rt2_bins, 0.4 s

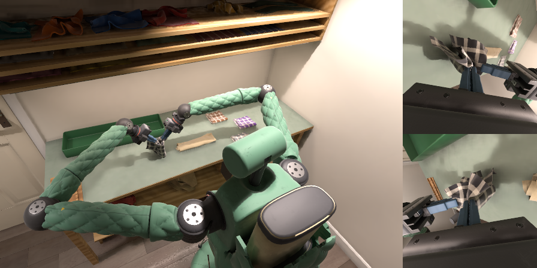R 666 159 136, 1 67 -75, -1 -75 -67, 2. L 667 219 137, 0 -67 -74, 0 -74 67, 2. Base. Camera -263 420 1045, 64 -36 -68, -45 -89 4

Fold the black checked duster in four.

0 127 128 129 128 128 128 253 127 127 128 128 128 128 255 128 128 128
